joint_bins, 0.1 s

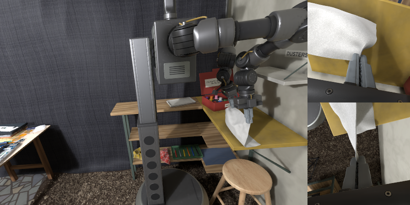R joints 97 15 -130 130 -68 -20 112, 381 -218 154, 10 -19 -98, 99 -1 11, 2. L joints 94 -14 -123 111 -67 -24 33, 404 -15 149, 32 -1 -95, 4 100 0, 2. Torso joints 837. Base. Camera -76 -888 548, 1 93 -36, 100 -4 -8

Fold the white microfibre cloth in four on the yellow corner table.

123 129 129 126 127 128 128 1 121 129 130 126 123 126 127 4 128 128 128 128
